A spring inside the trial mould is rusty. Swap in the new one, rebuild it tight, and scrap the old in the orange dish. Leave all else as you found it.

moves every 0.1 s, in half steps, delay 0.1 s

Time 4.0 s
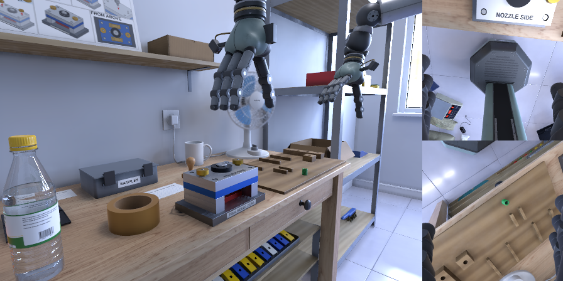C509 R605504448469591474411463475126t500425645i523574647m500574647r477574647e690419427 L515499368499600499570501571126t500576645i523426647m500426647r477426647e480403307

R470522480483512515500e511578516
R460522479482508514500e506576522
R450522476483504515500e493572525
R442522473483502515500e484576528
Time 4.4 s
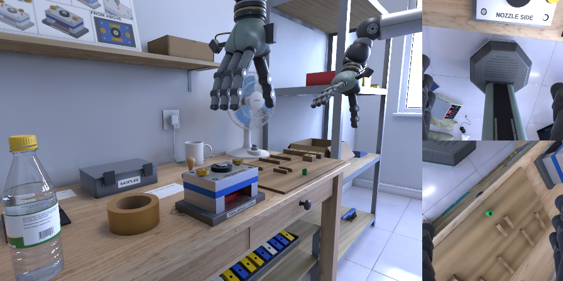C509 R597509444456583464415450488126t500425645i523574647m500574647r477574647e693435430 L515499368499600499570501571126t500576645i523426647m500426647r477426647e480403307

R436518471485500513500e474574533
R432514467487496510500
R425512462488494509500
R423508458488492506500e445550541
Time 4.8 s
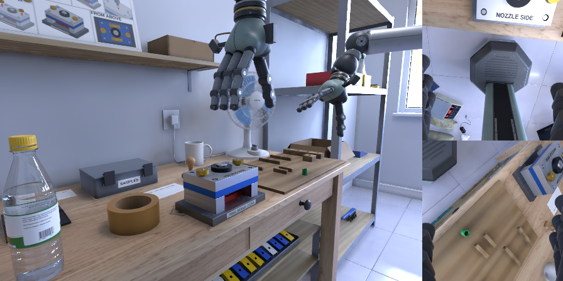C509 R582513437450574455420441493126t500425645i523574647m500574647r477574647e688451436 L515499368499600499570501571126t500576645i523426647m500426647r477426647e479403307

R425504457491488505500e438538541
R426500455493486502500e428526543
R430500453496484499500e423516541
R434496454500484497500e421506537
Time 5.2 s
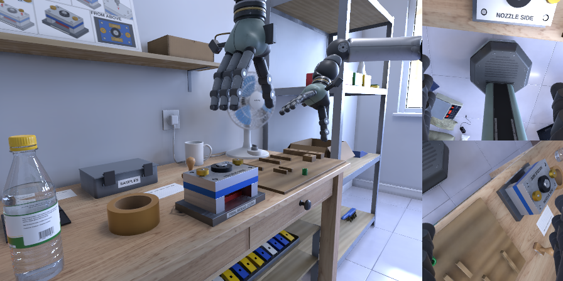C509 R566514428453569445422439490126t500425645i523574647m500574647r477574647e675459445 L515499368499600499570501571126t500576645i523426647m500426647r477426647e480403307

R439496455504484495500e419496533
R446496458506484495500e421482530
R454498462509484492500e418472527
R459498468512486491500e422466523
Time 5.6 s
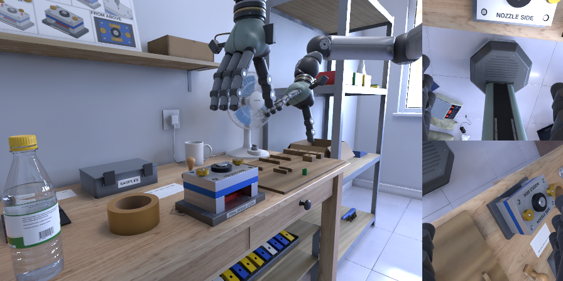C509 R553514418464573442421443478126t500425645i523574647m500574647r477574647e657458453 L515499368499600499570501571126t500576645i523426647m500426647r477426647e480403307

R464498475515486491500e424460517
R471498482517488488500e423452508
R477498490520490488500e429442503
R482498497521490489500e437440499
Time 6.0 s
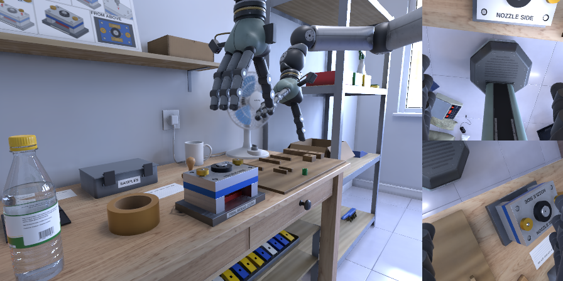C509 R546514414476582448420453464126t500425645i523574647m500574647r477574647e641449456 L515499368499600499570501571126t500576645i523426647m500426647r477426647e480403307

R486496505523492487500e438440495
R489496511523494487500e442438490
R494496518524496488500e448438485
R497492523524498488500e458438483
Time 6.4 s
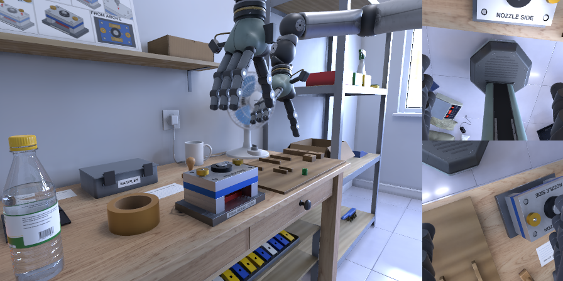C509 R543514416487591461418468452126t500425645i523574647m500574647r477574647e628436455 L515499368499600499570501571126t500576645i523426647m500426647r477426647e480403307

R498488526525498491500e460440479
R498488529525500491500e464444477
R501486531522502492500e467450477
R503486532521502493500e473454476
